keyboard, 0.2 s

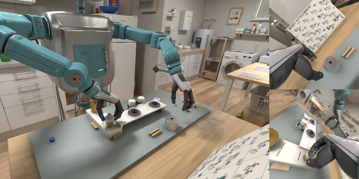R -86 345 514, 2 100 0, 95 -2 31, 33, tips 15 22 124, 24 69 126, 7 70 125. L 219 310 588, 1 100 -2, -50 2 86, 52, tips 15 -13 125, 24 -80 126, 6 -80 125. Base. Camera 436, 2 39 92, 100 -5 0

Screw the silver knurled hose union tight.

R> a1 f1 w1 e10 x15
